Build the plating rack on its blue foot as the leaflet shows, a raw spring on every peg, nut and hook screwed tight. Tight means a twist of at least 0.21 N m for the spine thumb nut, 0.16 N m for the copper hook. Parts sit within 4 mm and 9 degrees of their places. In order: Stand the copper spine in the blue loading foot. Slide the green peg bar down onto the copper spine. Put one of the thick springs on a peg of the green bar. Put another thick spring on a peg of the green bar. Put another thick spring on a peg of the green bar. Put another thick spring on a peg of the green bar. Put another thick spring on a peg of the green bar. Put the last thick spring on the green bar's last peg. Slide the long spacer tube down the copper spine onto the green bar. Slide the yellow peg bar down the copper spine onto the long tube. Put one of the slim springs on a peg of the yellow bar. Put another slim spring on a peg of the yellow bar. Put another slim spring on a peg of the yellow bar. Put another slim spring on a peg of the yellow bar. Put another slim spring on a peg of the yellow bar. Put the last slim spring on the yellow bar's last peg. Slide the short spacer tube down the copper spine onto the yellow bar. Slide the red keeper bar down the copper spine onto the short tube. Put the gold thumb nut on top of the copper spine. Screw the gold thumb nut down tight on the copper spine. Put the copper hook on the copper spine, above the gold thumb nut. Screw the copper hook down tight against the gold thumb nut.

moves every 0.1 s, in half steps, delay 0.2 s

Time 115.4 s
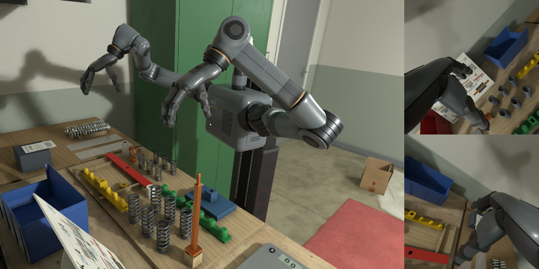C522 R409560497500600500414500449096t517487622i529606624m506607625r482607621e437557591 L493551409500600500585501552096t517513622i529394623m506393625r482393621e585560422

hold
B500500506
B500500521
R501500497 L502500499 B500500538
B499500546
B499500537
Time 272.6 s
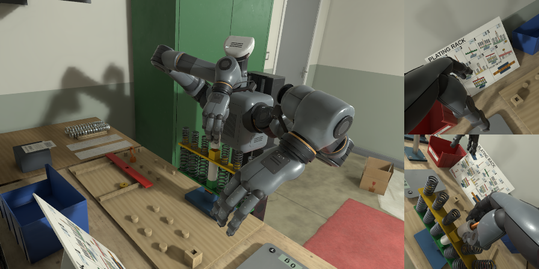C522 R515579443497600500462499407021t517526623i525563624m506562625r486543556e462533534 L524578357484597520580500561096t517513622i529394623m506393625r482393621e597575425

R500504500
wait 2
Rt502519495i499492498m500489495
R500500500t501507499i500497500m500496499
Rt500499500i500501500m500501500
Rt500499500i500501500m500501500
Rt500499500i500502500m500502500
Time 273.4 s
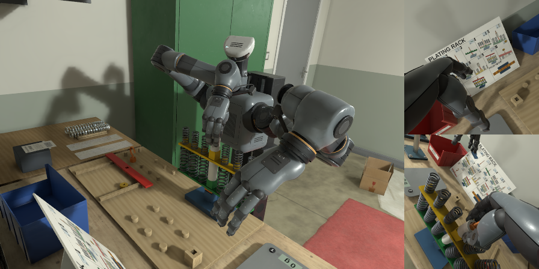C522 R515582443497600500462499407022t517525624i525564625m506562625r486543556e462533534 L524578357484597520580500561096t517513622i529394623m506393625r482393621e597575425

R500496500t500498500i500502500m500502500
R498470501t500495500i501506500m500507500r500499502
R492446501500502500500t500490500i501512500m500514500r500499505
R458452504500506500500t500487500i501516500m500517500r500499505
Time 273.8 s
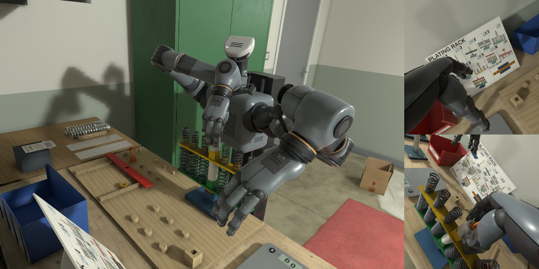C522 R515581443497600500463499407027t517522624i525566625m506565625r486543556e462533534 L524578357484597520580500561096t517513622i529394623m506393625r482393621e597575425

R422474506500508500500t500492500r500499505
R404494509500510500500r500499505e460506540
R399510513500510500500r500499504e459510543
R405524521500510500500r500499503e454518547
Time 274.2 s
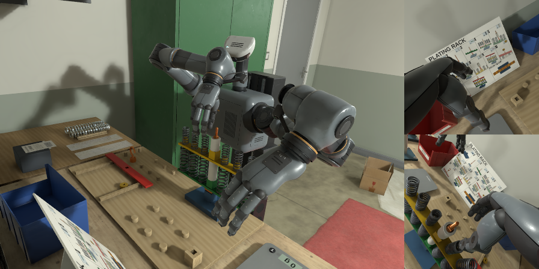C522 R504573444497600500458499409055t517511624i527582625m506582625r487542562e459532538 L524578357484597520580500561096t517513622i529394623m506393625r482393621e597575425

R413534531500510500500r500499502e455520549
R421544539500512500500
R429552544500512500500
R433560549500510500500
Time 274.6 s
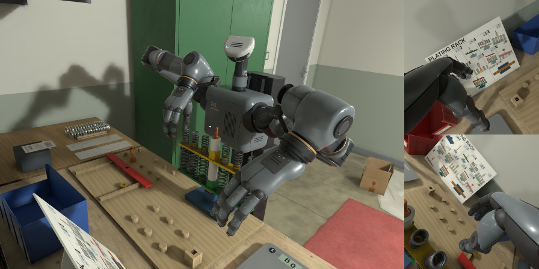C522 R484578449498600500451499413056t517510624i527583625m506583625r487540566e449535548 L524578357484597520580500561096t517513622i529394623m506393625r482393621e597575425

R438562549502510499500
R439562551502510499500e471526557
R440562550500510500500e477524559
R440562550500510500500e478528558
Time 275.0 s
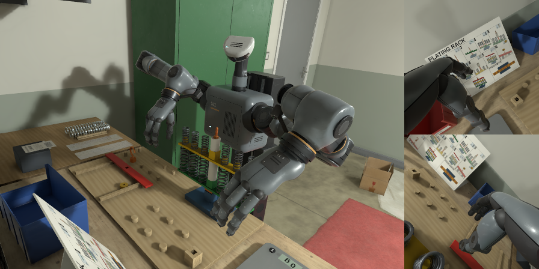C522 R469592459498600500444499417056t517510624i527583625m506583625r487540567e441541560 L524578357484597520580500561096t517513622i529394623m506393625r482393621e597575425

R439562551502510499500e480530558
R438562549502510499500e484530556
R438562549500510500500e488530557
R439562551500510500500
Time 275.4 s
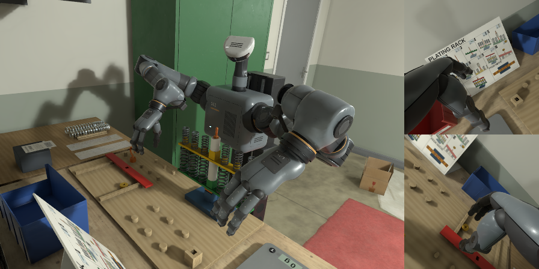C522 R455605470499600501438500421056t517510624i527583625m506583625r487540567e436548573 L524578357484597520580500561096t517513622i529394623m506393625r482393621e597575425

R439562551500510500500
R440562550500510500500
R440560550500510500500
R446554543500510500500
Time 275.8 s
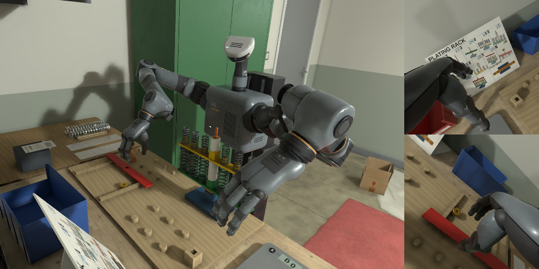C522 R441619481499600500432500426056t517510624i527583625m506583625r487540567e433555586 L524578357484597520580500561096t517513622i529394623m506393625r482393621e597575425

R456542535500508500500
R476524521
hold
R500500500
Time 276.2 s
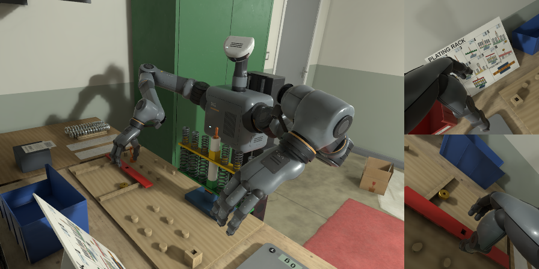C522 R430630490499600500428500431056t517510624i527583625m506583625r487540567e434561595 L524578357484597520580500561096t517513622i529394623m506393625r482393621e597575425

hold
R500502500t500503500i500497500m500497500
R500514500501500497500t500505500i500495500m500495500e498498496
R501528497m500494500e495504493
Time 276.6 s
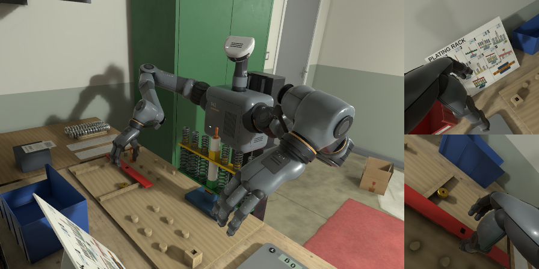C522 R430630490499600500428500431056t517510624i527583625m506583625r487540567e434561596 L524578357484597520580500561096t517513622i529394623m506393625r482393621e597575425

R501534497t500504500i500495500m500494500
R501532497t500504500i500495500m500494500
R502520499t500504500i500495500m500494500
Rt500504500i500495500m500494500
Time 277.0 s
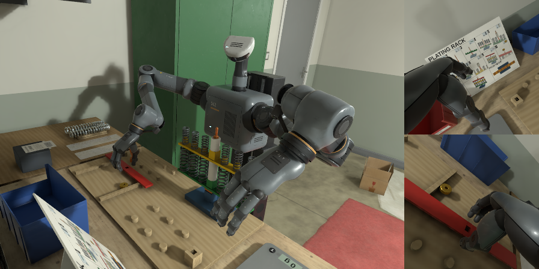C522 R430636490500600501428501431044t517516624i526577625m506576625r487540567e433562594 L524578357484597520580500561096t517513622i529394623m506393625r482393621e597575425

Rt500504500i500495500m500494500
Rt500504500i500495500m500494500
Rt500505500i499495500m500499500
Rt500500499i499495500m500500499
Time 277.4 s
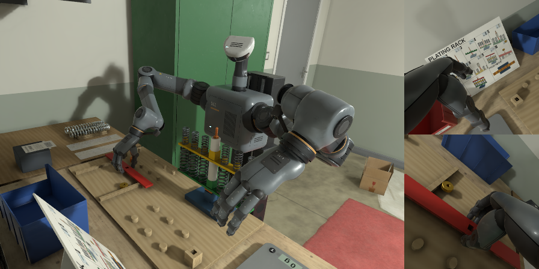C522 R431638490500600501428501431033t517520624i526571625m506569625r487540567e432564594 L524578357484597520580500561096t517513622i529394623m506393625r482393621e597575425

Rt500502500i500499500m500497499
Rt501514497i500494498m500491497r500500499
Rt502527493i499489496m500486495r500500497
R500500500t503534489i499484495m500484494
R500498500r500500497
R500488500t504533489m500483493r500500497
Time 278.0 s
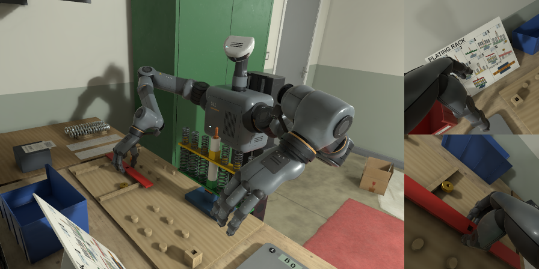C522 R431638490500600501428501431029t517522623i525567624m506567625r487540565e432564594 L524578357484597520580500561096t517513622i529394623m506393625r482393621e597575425

R502474499r500500497
R511452491500498500500r500500497
R524436479
R542428466r500501497e502464467
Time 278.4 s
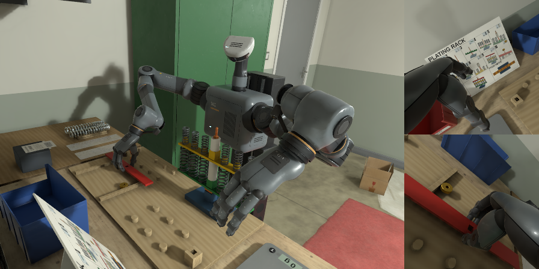C522 R431635489500600501428501431028t516523623i525567624m506567625r487540562e433563594 L524578357484597520580500561096t517513622i529394623m506393625r482393621e597575425

R557426455e502460452
R562426451
R560426452r500501499
R560426452
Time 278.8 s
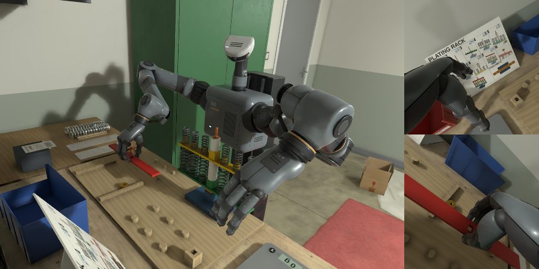C522 R439620483500600501428501430028t516523623i525567624m506567625r487541558e433556588 L524578357484597520580500561096t517513622i529394623m506393625r482393621e597575425

R560426452
R560426452r500501499e519458440
R560426452e523458441
R558426452e526462442
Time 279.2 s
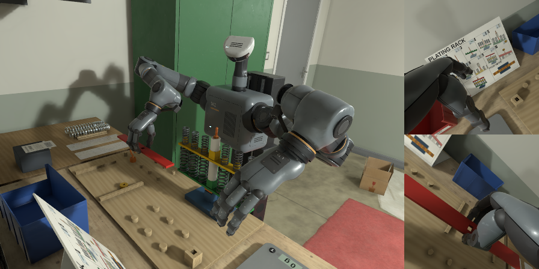C522 R453605472500600501428501430028t516523623i525567624m506567625r487542557e435549575 L524578357484597520580500561096t517513622i529394623m506393625r482393621e597575425

R560426452e530464442
R560426452e535464443
R561426454e539466443
R561426454e543468446
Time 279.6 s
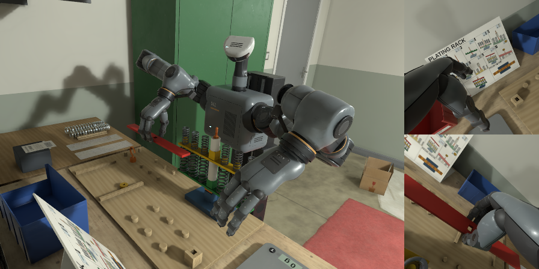C522 R466589462500600501428501430028t516523623i525567624m506567625r486543556e441540561 L524578357484597520580500561096t517513622i529394623m506393625r482393621e597575425

R563428453498498501500e547468446
R569432457e552470448
R576442463e557472449
R587454471e560476452
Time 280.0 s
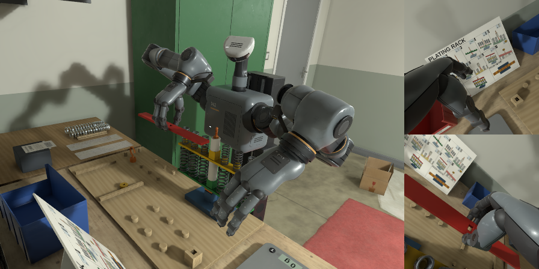C522 R480573451500600501429501430028t516523623i525567624m506567625r486543556e451532549 L524578357484597520580500561096t517513622i529394623m506393625r482393621e597575425

R597466478e562478455
R601480487e562482462
R598492492e558486468
R575508498
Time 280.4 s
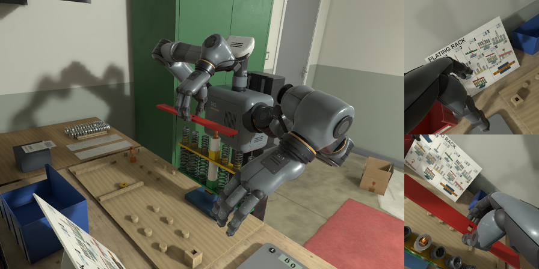C522 R499563445500600501429501430028t516523623i525567624m506567625r486543556e465527538 L524578357484597520580500561096t517513622i529394623m506393625r482393621e597575425

R546520501
R518518501
R503506501499500498500
hold
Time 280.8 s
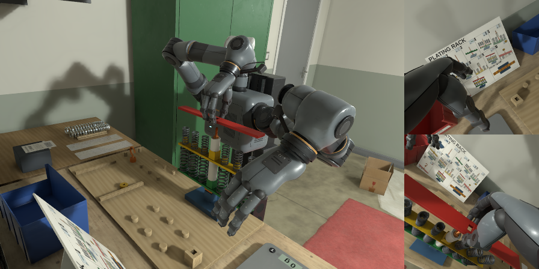C522 R515564444500600501429500430028t516523623i525567624m506567625r486543556e474525532 L524578357484597520580500561096t517513622i529394623m506393625r482393621e597575425

Rt505532489
hold
R500502500
R499506498499500503500
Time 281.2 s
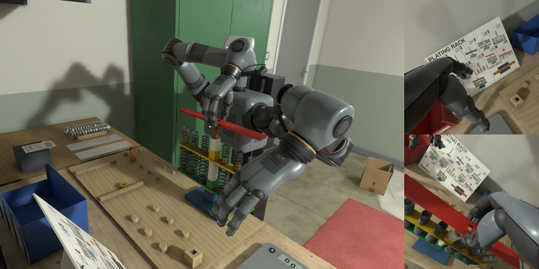C522 R516565444500600500429501430028t516523623i525567624m506567625r486543556e474526532 L524578357484597520580500561096t517513622i529394623m506393625r482393621e597575425

R498508496
R499508498499502503500
R500510500499502503500
R500510500
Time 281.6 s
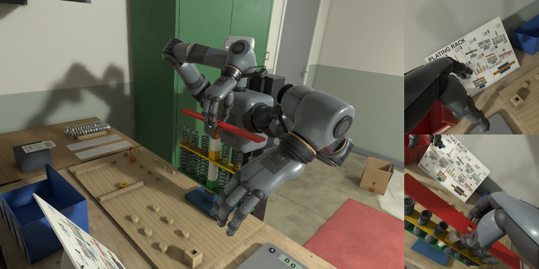C522 R516567443499600500429500430028t517523623i525567624m506567625r486543556e474526532 L524578357484597520580500561096t517513622i529394623m506393625r482393621e597575425

R500508500
R501508502
R501510502
R500510500
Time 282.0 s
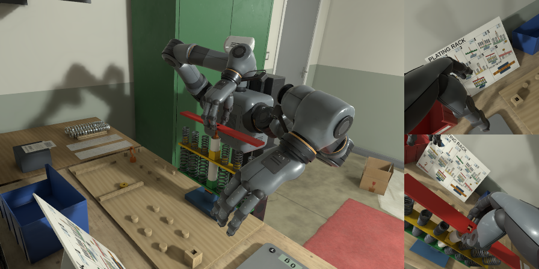C522 R516569443498600500428498430028t517523623i525567624m506567625r486543556e474526531 L524578357484597520580500561096t517513622i529394623m506393625r482393621e597575425

R500508500
R498508501
R498510501
R501510502
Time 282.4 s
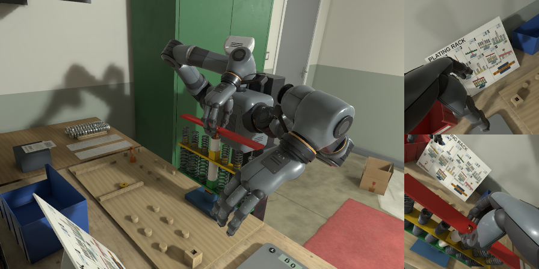C522 R516571443498600500428498430028t517523623i525567624m506567625r486543556e473527531 L524578357484597520580500561096t517513622i529394623m506393625r482393621e597575425

R501508502
R500508500
R500508500
R501510502
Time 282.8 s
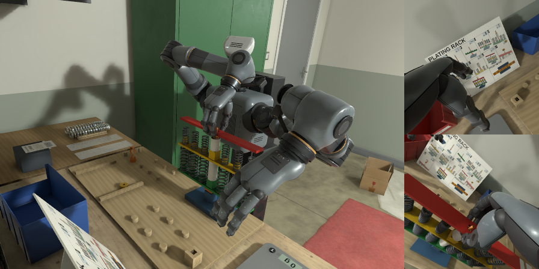C522 R515574443498600500428498430028t517523623i525567624m506567625r486543556e473528530 L524578357484597520580500561096t517513622i529394623m506393625r482393621e597575425

R501508502500504500500
R501506502500506500500
R500506500500508500500
R500506500500510500500
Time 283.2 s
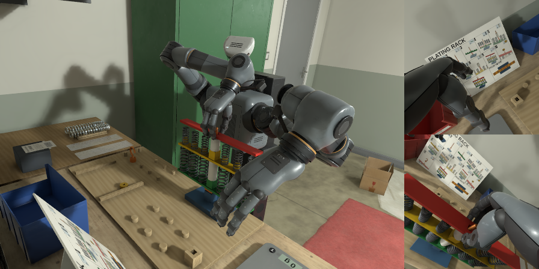C522 R515576443498600500427498431028t517523623i525567624m506567625r486543556e473528530 L524578357484597520580500561096t517513622i529394623m506393625r482393621e597575425

hold
hold
hold
Rt502525493i499488497m500487495
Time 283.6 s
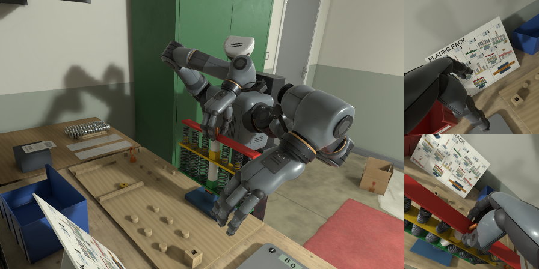C522 R516577443498600500424498435028t517523623i525567624m506567625r486543556e474528529 L524578357484597520580500561096t517513622i529394623m506393625r482393621e597575425

Rt501509498i500496499m500495498
Rt500499500i500501500m500501500
R500502500t500499500i500501500m500501500
Rt500499500i500502500m500502500
R501494502t500498500i500502500m500502500
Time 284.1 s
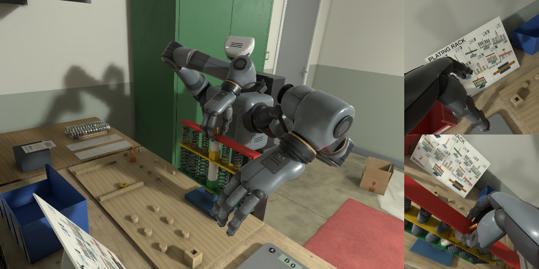C522 R515577443498600500424499435031t517521624i525569625m506568625r486543556e474529529 L524578357484597520580500561096t517513622i529394623m506393625r482393621e597575425

R496468502t501496500i501506500m500506500r500499502e508484510
R486444503t501491500i501510500m500511500r500499505
R455446512497502499500t500493500i501510500r500498506
R422462521497502497500r500498506
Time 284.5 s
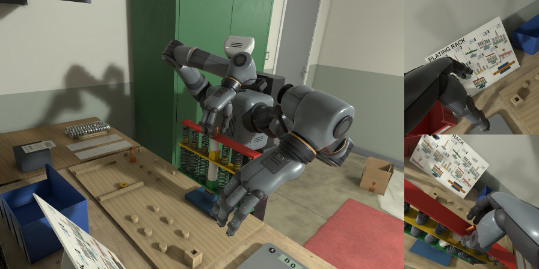C522 R515573443498600500424498435039t517518624i526573625m506573625r487542557e475527530 L524578357484597520580500561096t517513622i529394623m506393625r482393621e597575425

R402488525497500497500r500499505
R399512524497500497500r500500504
R410538522497502497500
R421556519497502497500t500501500e443526545
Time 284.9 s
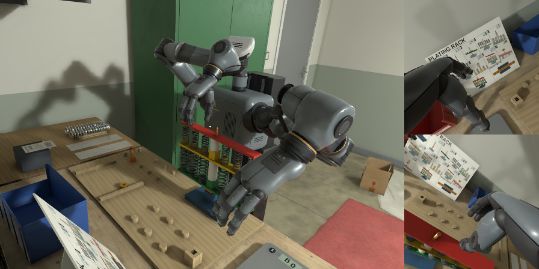C522 R498567447500600497423498436053t517512624i527581625m506581625r487540565e465527538 L524578357484597520580500561096t517513622i529394623m506393625r482393621e597575425

R430568518497502497500e449528540
R431574517497502497500e452534537
R431576517497502497500e456538535
R431576517497502497500e459540536
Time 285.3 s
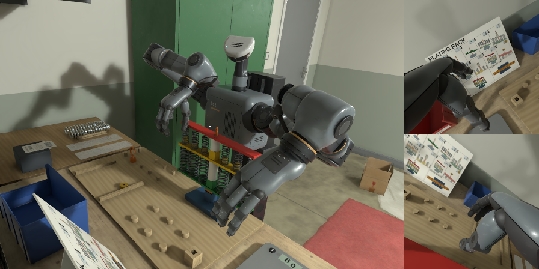C522 R481580451502600494423498437052t517512624i527581625m506581625r487540566e451532548 L524578357484597520580500561096t517513622i529394623m506393625r482393621e597575425

R433576516497500497500e461540537
R434576518497500497500
R434576518497502497500
R433576516497502497500
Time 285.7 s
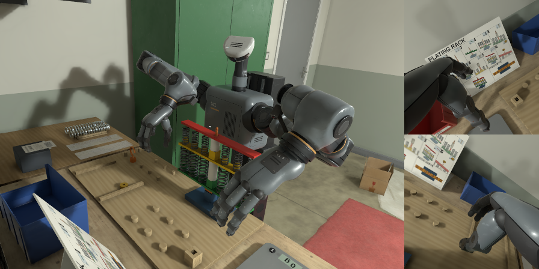C522 R465596454505600492422499437052t517513624i527581625m506581625r487540566e442541556 L524578357484597520580500561096t517513622i529394623m506393625r482393621e597575425

R431576517497502497500
R431576517497502497500e478542535
R433576516497502497500e482538531
R435574516497502497500e485536528
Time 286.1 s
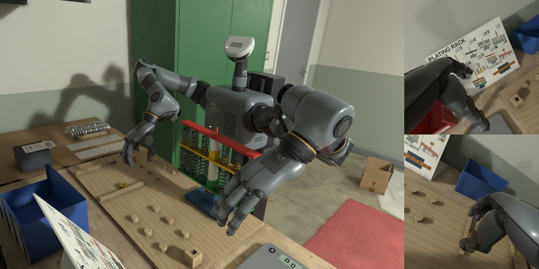C522 R450613458507599489421499438052t517513624i527581625m506581625r487540566e435551563 L524578357484597520580500561096t517513622i529394623m506393625r482393621e597575425

R441566515497502497500
R451552513497500497500
R473530509497500499500
hold
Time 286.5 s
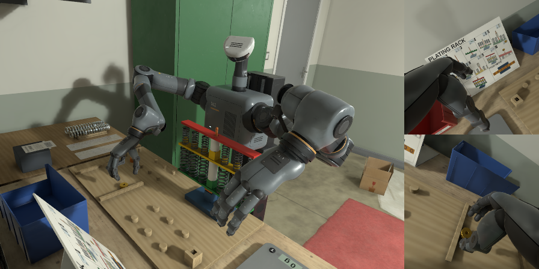C522 R437629461510599487421500439052t517513624i527581625m506581625r487540566e432559569 L524578357484597520580500561096t517513622i529394623m506393625r482393621e597575425

R502500499
L502500499
hold
hold
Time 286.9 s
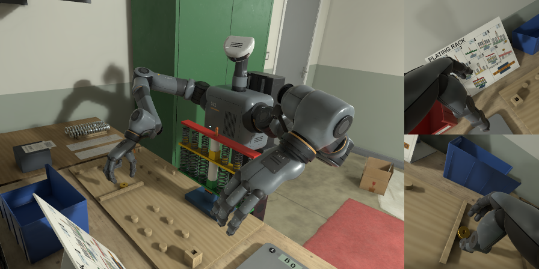C522 R435631461510599487421500439052t517513624i527581625m506581625r487540566e431562571 L524578357484597520580500561096t517513622i529394623m506393625r482393621e597575425

R500514500t500505500i500495500m500494499
R502528499
R502532499t500505500i500495500
R502530499t500504500i500495500m500495500
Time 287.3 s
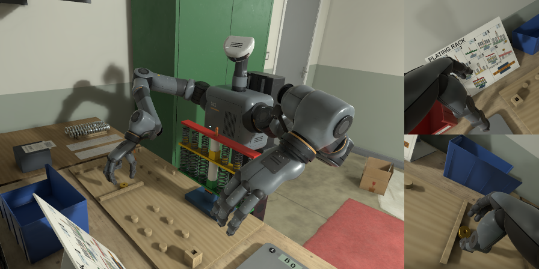C522 R435633461510599487421500439047t517515624i526579625m506578625r487540566e431563571 L524578357484597520580500561096t517513622i529394623m506393625r482393621e597575425

R502518499t500504500i500495500
R502506499497498499500t500504500i500495500m500496500
Rt500504500i500495500m500495500
R500498500500500500500t500504500i500495500
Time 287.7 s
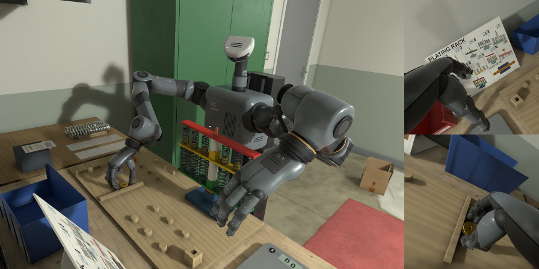C522 R435638461510599486421500439036t517520624i526573625m506572624r487540566e431566569 L524578357484597520580500561096t517513622i529394623m506393625r482393621e597575425

Rt500504500i500495500m500496500
Rt500504500i499495500m500495500
Rt500505500i499495500
Rt500500499i500499500m500495500
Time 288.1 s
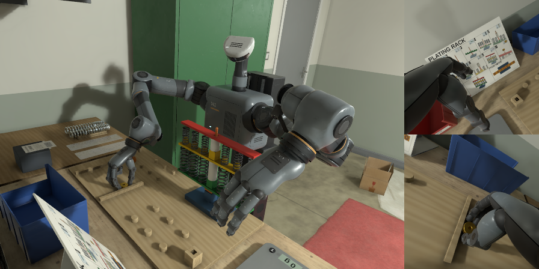C522 R435638461510598486421500439027t517524624i525567625m506567624r487540566e431566570 L524578357484597520580500561096t517513622i529394623m506393625r482393621e597575425

Rt500508498i500496499m500498499r500500499
Rt501516496i499493498m500495498r500500497
Rt502523494i499490497m500492496
Rt502521494r500500497
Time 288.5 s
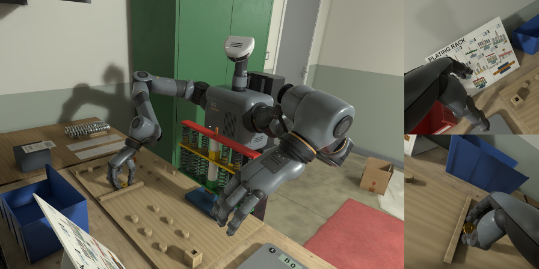C522 R435638461510598486421500439024t517525623i525565625m506565625r487540566e431566570 L524578357484597520580500561096t517513622i529394623m506393625r482393621e597575425

R501500502t502521494i499488496m500489496r500500497
R501502502
Rr500500497
hold
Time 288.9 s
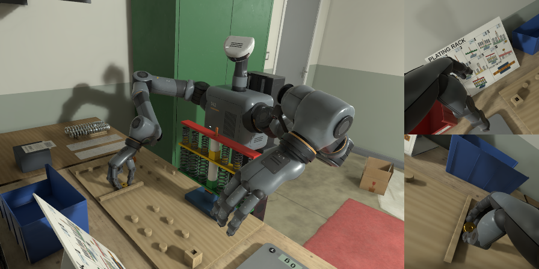C522 R435638461510598486421500439022t517527623i525564625m506565624r487541562e431566570 L524578357484597520580500561096t517513622i529394623m506393625r482393621e597575425

Ri499489497r500500497
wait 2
R500490500r500501499
R503474501e503478503
R514452497
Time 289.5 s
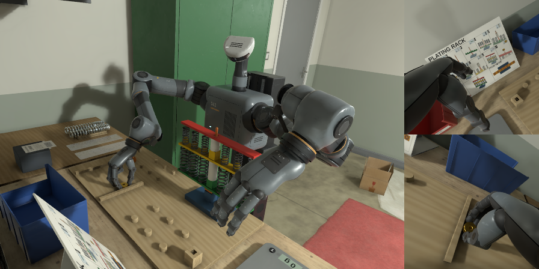C522 R435638461510598486421499439022t517527623i525564625m506565624r487541558e431566570 L524578357484597520580500561096t517513622i529394623m506393625r482393621e597575425

R529434492500498500500r500501499
R547424489500494500500
R559420487500492500500
R565418484502494499500e516454481
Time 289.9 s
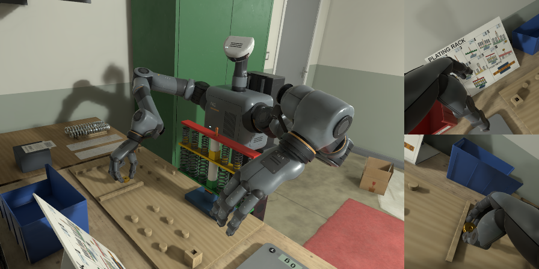C522 R439629460511598486421500438021t517527623i525564625m506565625r487542557e432561570 L524578357484597520580500561096t517513622i529394623m506393625r482393621e597575425

R567420484502494499500e519450477
R567420484500492500500
R568420485500492500500
R568420485500492500500
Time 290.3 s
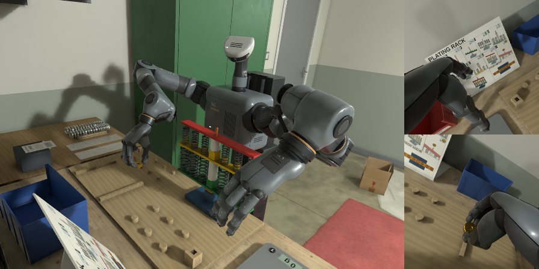C522 R452611457511598487425500434021t517527623i525564625m506565625r486542557e435552567 L524578357484597520580500561096t517513622i529394623m506393625r482393621e597575425

R567418484500492500500
R567418484500494500500e530456473
R567420484500494500500e532456472
R569420485500492500500e532460472
